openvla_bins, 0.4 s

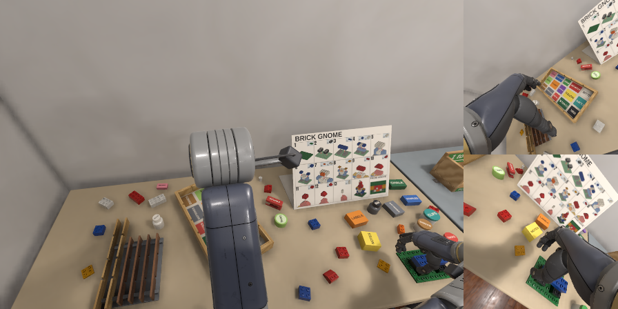R 536 311 672, 0 76 65, -28 -62 73, 48, tips 15 15 124, 24 78 125, 6 78 125, -10 40 64, -22 39 59. L -15 86 483, 0 76 65, 15 64 -75, 96, tips 15 12 123, 21 -106 124, 4 -106 125, -13 -107 122, -28 -104 102. Base. Camera 761, 0 -76 -65

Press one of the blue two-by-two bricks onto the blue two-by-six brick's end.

54 139 117 128 95 101 127 128 128 128 128 128 128 128 128 128 128 128 129 128 128 128 128 128 128 128 128 128 255 128 128 128 128 128 128 128 128 128 128 128 128 128 128 128 128 128 128
